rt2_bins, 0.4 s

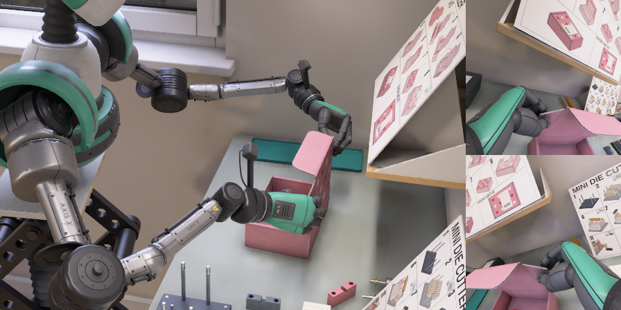R 520 -60 966, 37 82 -44, 91 -41 1, 0, tips 15 39 124, 21 53 125, 4 54 125, -13 54 122, -28 52 109. L 599 192 965, -13 -89 -44, -99 14 -1, 0, tips 15 -39 124, 22 -51 125, 4 -52 125, -13 -51 123, -28 -49 109. Base. Camera 368 -1211 1704, 0 88 -48, 100 2 2

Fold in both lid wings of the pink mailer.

0 119 139 127 129 129 62 255 129 134 125 128 124 127 129 125 127 128 126 127 128 128 128 114 124 127 129 129 194 255 128 128 128 128 128 128 128 128 128 129 128 127 128 128 128 128 128 128
